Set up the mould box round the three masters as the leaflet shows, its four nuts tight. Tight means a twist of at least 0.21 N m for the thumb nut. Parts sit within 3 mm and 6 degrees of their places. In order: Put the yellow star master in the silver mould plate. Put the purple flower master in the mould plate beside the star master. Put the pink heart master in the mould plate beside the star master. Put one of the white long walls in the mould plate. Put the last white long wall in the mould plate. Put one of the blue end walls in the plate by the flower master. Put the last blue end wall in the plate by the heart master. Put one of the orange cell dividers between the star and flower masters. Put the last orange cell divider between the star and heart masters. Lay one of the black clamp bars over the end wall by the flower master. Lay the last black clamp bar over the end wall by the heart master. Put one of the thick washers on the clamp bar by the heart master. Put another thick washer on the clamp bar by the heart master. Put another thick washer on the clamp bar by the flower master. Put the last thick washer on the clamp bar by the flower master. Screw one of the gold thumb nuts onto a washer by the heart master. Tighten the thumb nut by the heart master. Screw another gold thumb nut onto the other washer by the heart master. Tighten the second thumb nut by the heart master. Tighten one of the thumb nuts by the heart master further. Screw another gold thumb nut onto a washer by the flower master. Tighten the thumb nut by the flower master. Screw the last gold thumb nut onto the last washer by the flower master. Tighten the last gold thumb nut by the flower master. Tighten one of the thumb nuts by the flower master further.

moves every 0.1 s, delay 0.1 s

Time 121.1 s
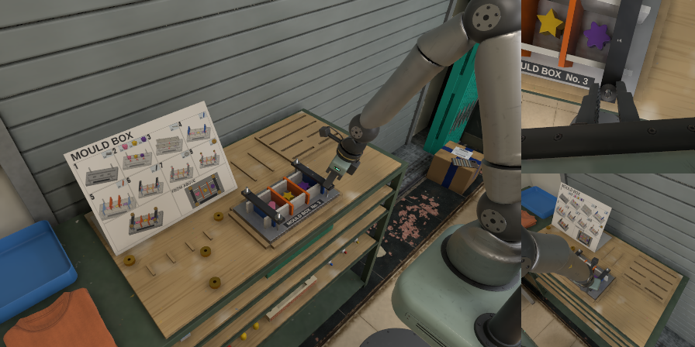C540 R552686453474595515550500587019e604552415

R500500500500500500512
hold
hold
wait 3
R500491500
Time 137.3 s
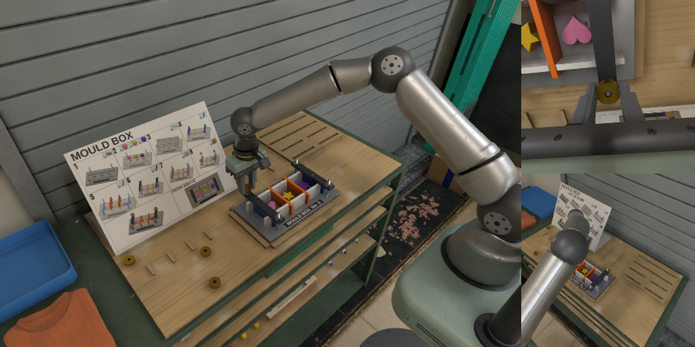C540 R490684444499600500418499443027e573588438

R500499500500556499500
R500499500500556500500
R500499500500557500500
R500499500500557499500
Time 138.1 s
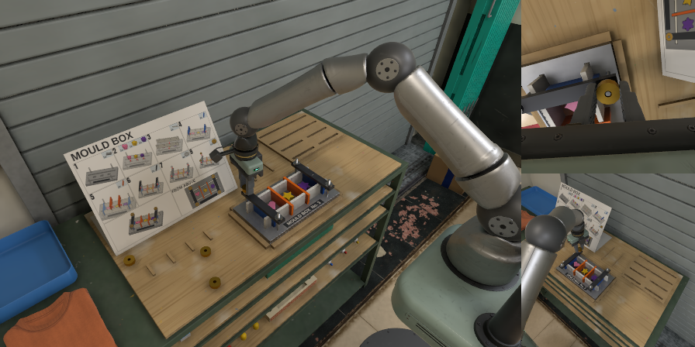C540 R490684444499600500457500590027e567581424

R501499500500556499500
R501499500499556499500
R501499500499557499500
R501499499500557499500
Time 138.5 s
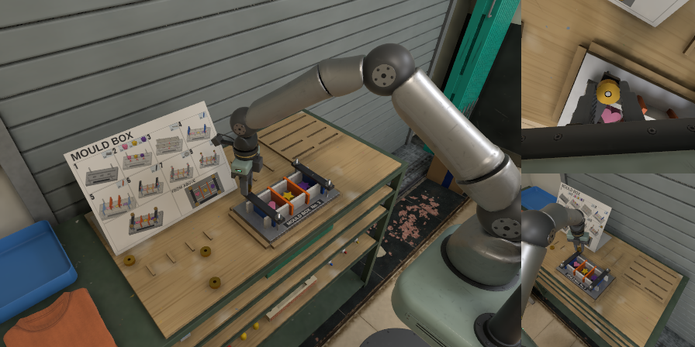C540 R490684444499600500541501591027e563579417

R501499499500556500500
R501499499500556500500
R501499499499556499500
R500499499499556499500
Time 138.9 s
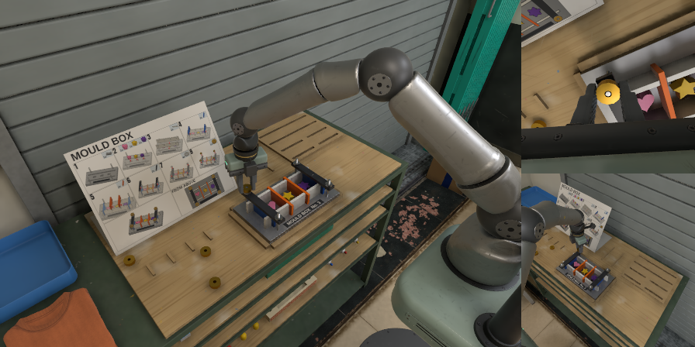C540 R490684444499600500599501517027e559578409

R500499499500556500500
R500499499500557500500
R500499499500557500500
R500499499500556499500
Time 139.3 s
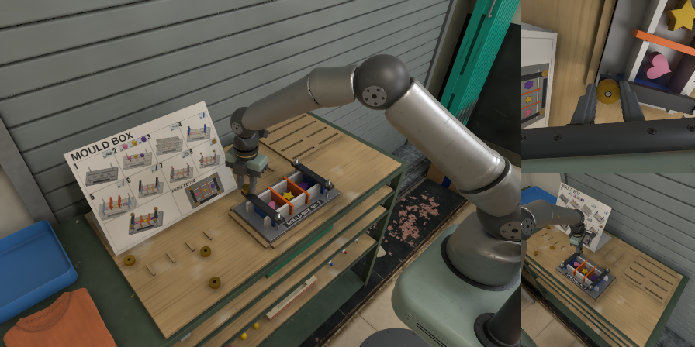C540 R490684444499600500577501436027e556579401

R500499499499556499500e494504488
R500499499499556500500
R500499500500556500500
R500499500500556500500
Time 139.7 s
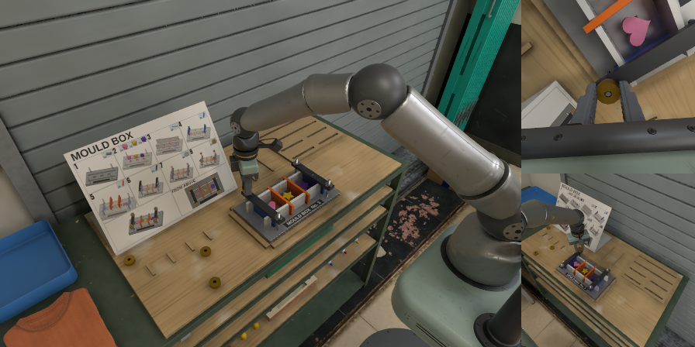C540 R490684444499600500512500401027e553580397

R500499500500557500500
R500500500499554499500e487512478
R501500500499540499500e481521468
R500500500500523500500e480527464
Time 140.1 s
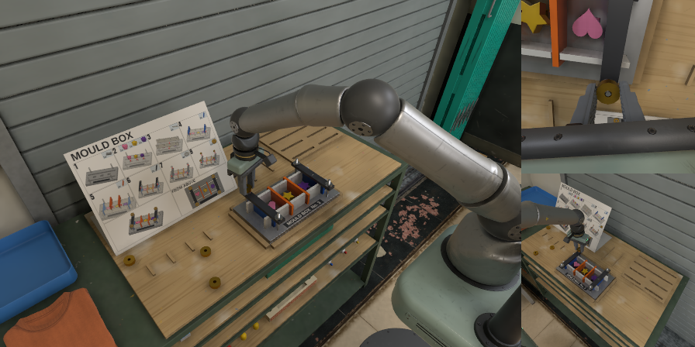C540 R490684444500600499436499423027e549584389

R500499500501510500500
R500499500501503500500
hold
hold
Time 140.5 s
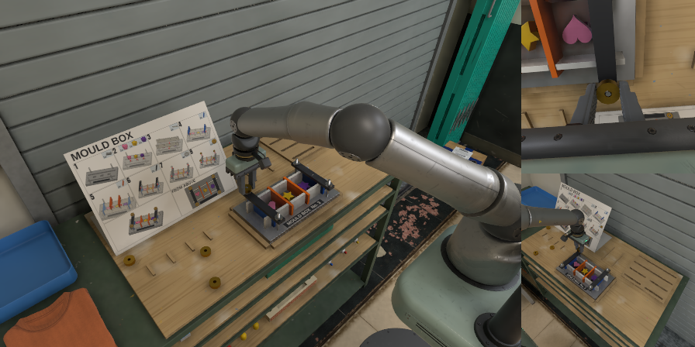C540 R490684444499600499425499434027e544591380

hold
Re499502497
R500498500
hold
hold
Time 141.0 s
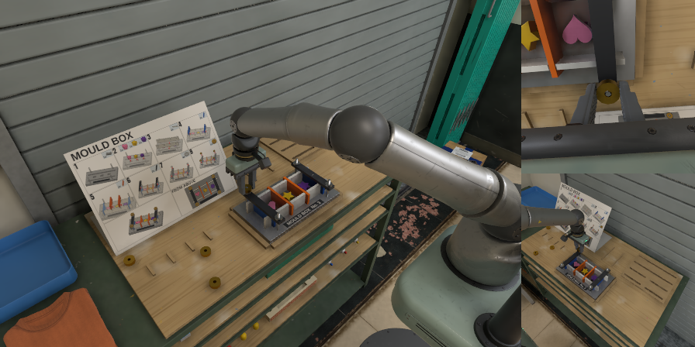C540 R490684444499600499425499433027e544591379

R500498500500500500511
hold
hold
hold
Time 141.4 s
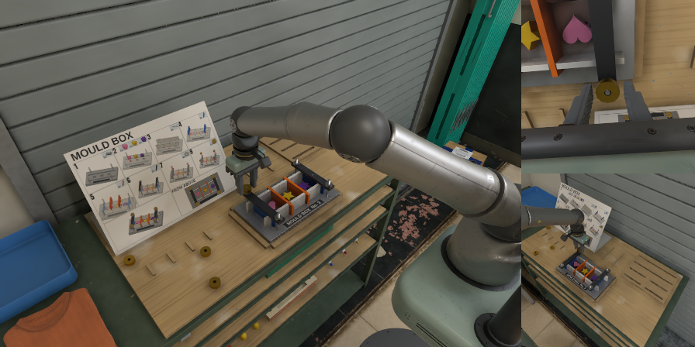C540 R490684444499600499425499433038e544591379

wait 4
R500501500
hold
hold
hold
R500491500
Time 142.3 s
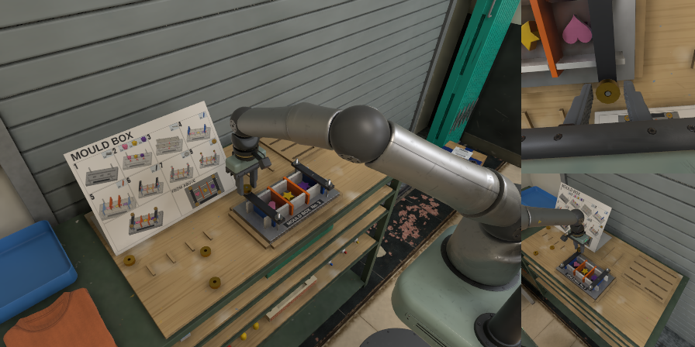C540 R490684444499600499425499433038e544591379

R500483500500499500500e503495496
R497483496500491500500
R494489491500481500503
R491495485500468500500
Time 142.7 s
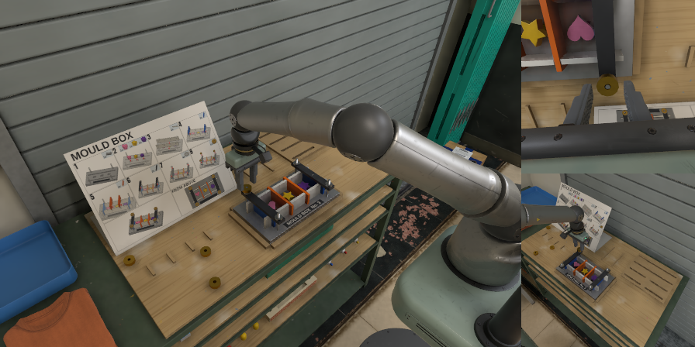C540 R490679443499600499429499429038e545589378

R488500480501457500500
R486503479501451500500
R487505479500449500500
R487506481500448500500
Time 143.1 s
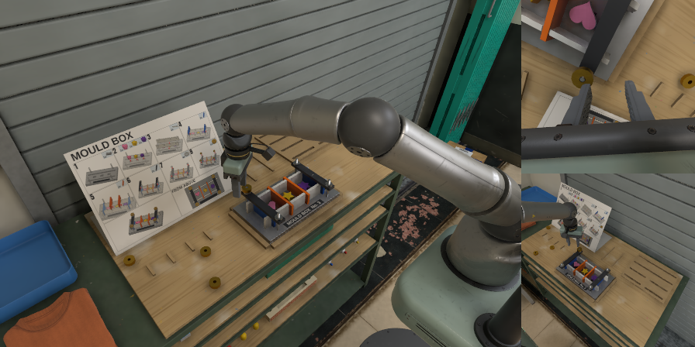C540 R484678434500600500492500400041e547586378

R488506482500447500500e500499502
R489507483500448500500
R489508482500448500500
R489508483500448500500
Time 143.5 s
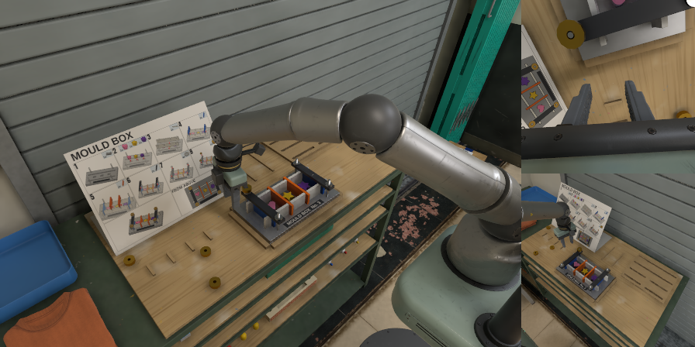C540 R479681426500600500567500425041e547586379

R490508483500448500500
R490508484500448500500
R489508483499448500500
R489509484500448500500
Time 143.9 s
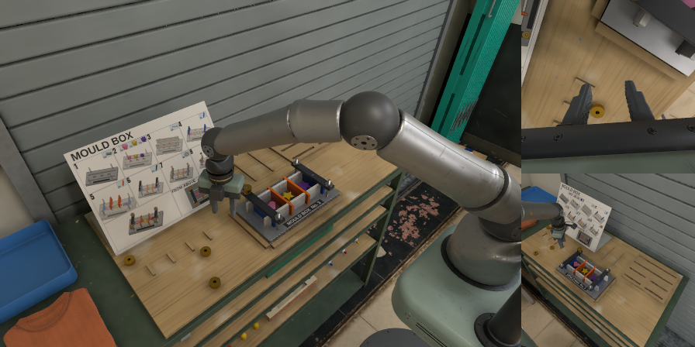C540 R475684420500600500599500486041e547586382

R489509484500448500500
R490510482500448500500e496507504
R489511482500448500500e496509503
R489511482500448500500e495510504
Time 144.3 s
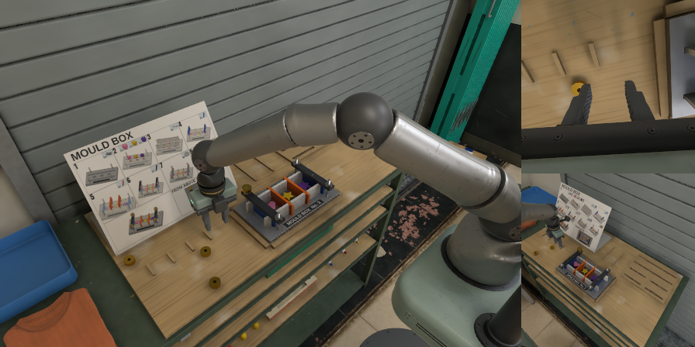C540 R470689412500600500579500562041e546588385

R489512483500450500500
R489512484500457500500
R491512486500466500500
R494510490500478500500
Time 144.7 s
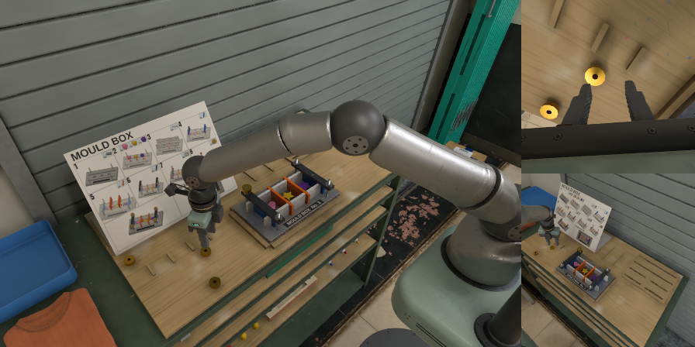C540 R465694405500600500516500599041e543593386

R496508493500489500500
R498506496499495500500
hold
hold
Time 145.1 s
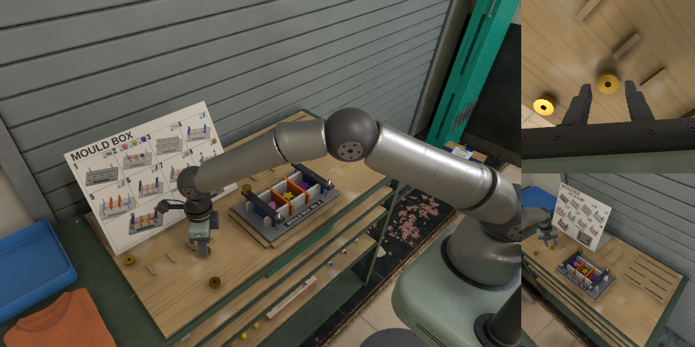C540 R463698401500600500493500600041e542597387

hold
R500506500
R500512501501501500500
R500514500
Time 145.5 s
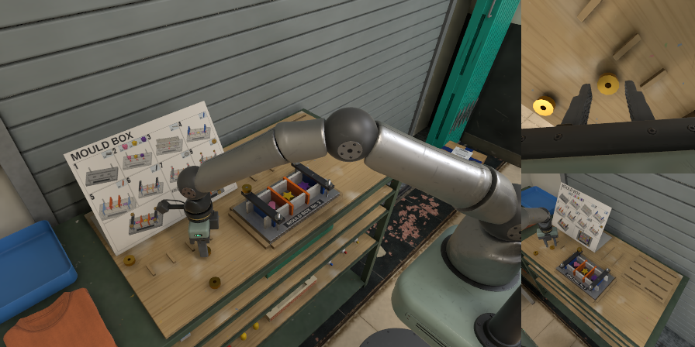C540 R463698401500600499493501600041e541597387

R500511500500500500500
R500506500
hold
hold
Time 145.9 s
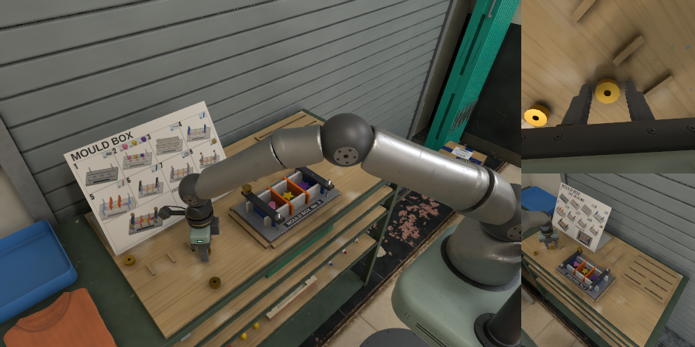C540 R463703401500600500494500600041e540600387

R500500500500500500460
hold
hold
hold
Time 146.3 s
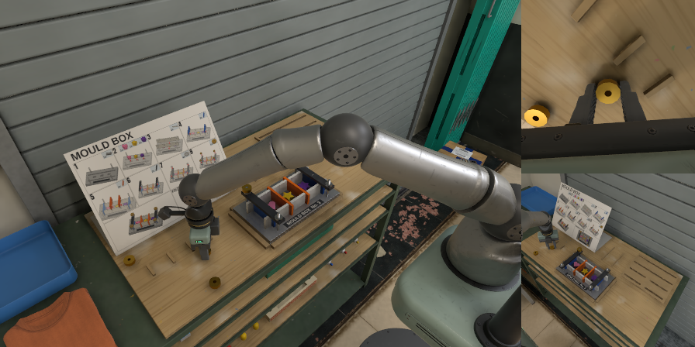C540 R463703401500600500494500600029e540600387

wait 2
R502494501500497500500
R506487502500492500500
R513482505500480500500
R520481507500466500500
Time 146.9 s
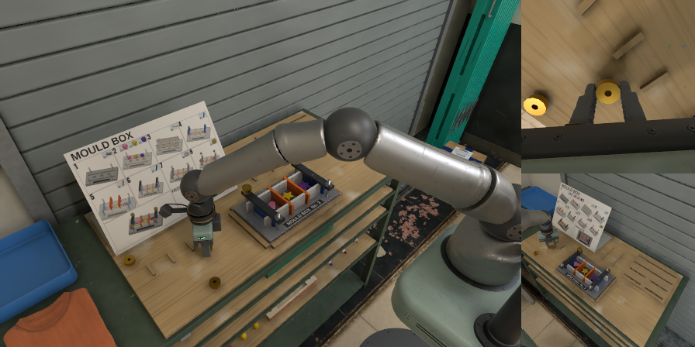C540 R465700402500600500484500599029e542597388

R525480509500455500500
R528481509500450500500
R527483509500448499500
R526484509500447499500
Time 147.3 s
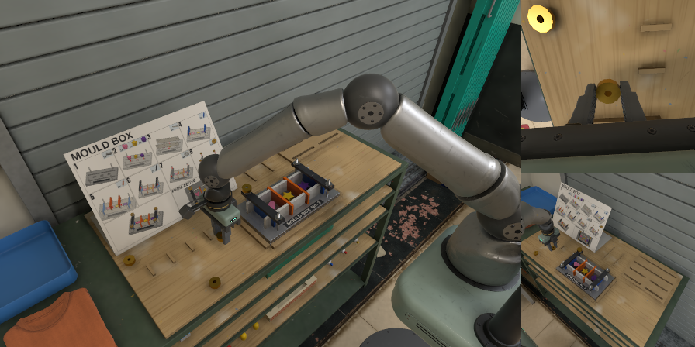C540 R478690406500600500418499557029e553582397

R526485508500447499500
R526485508500448500500
R525486509499448500500e523483518
R525487509499447499500
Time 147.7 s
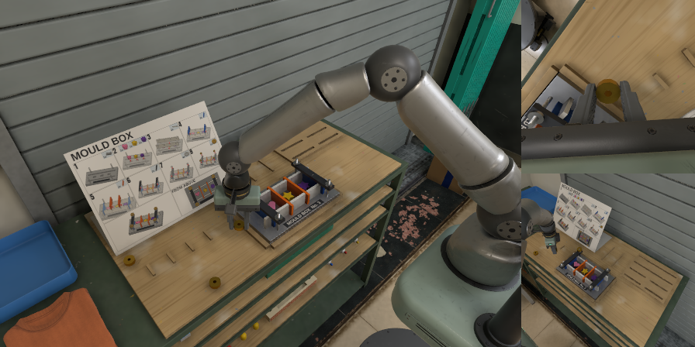C540 R489684410500600500402500481029e563573406

R526488509500447500500
R527488509500448500500
R529488510500448500500
R530489510500449500500
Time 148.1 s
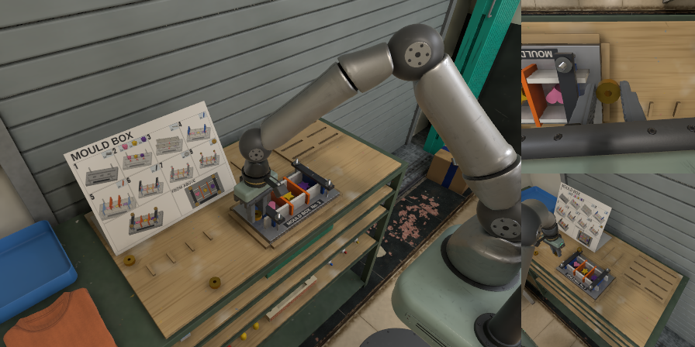C540 R499679414500600500438500421029e571568412

R529493510499456499500
R525497508499465499500e524499525
R517502506500477500500e517504525
R510506504500488500500e508505516
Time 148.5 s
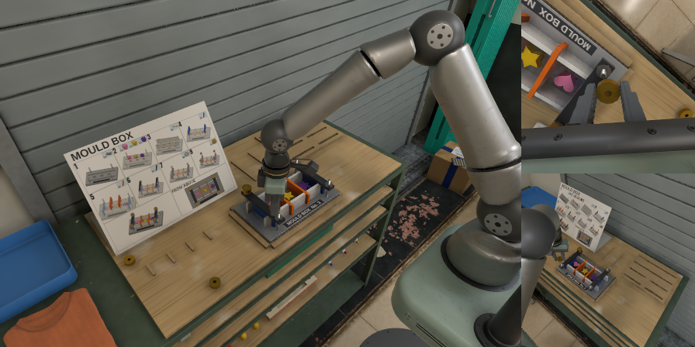C540 R512677418500600500498500400029e585565424

R504505500e502503507
R501502500500499500500
hold
hold
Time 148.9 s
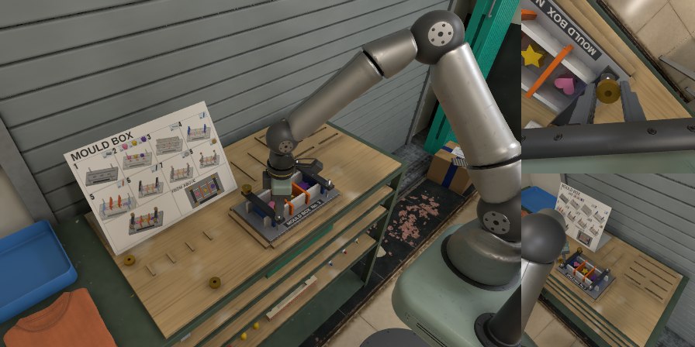C540 R513678418500600500502500400029e586566425

R500503500
R500506501501500501500e500504505
R500507501e500506507
R500507500e500506507
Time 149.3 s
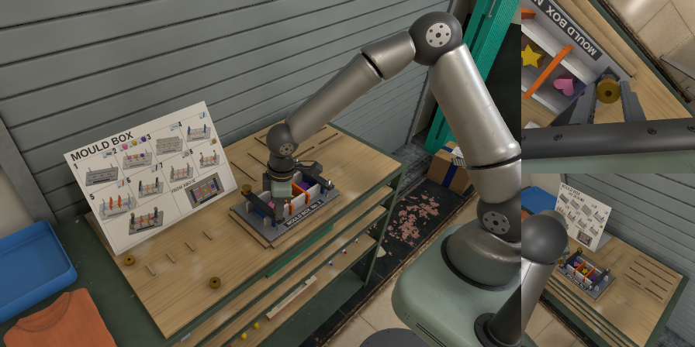C540 R513680418499600501502501400029e585568427

R500508500e498506508
R500508500e498507508
R500505500
hold
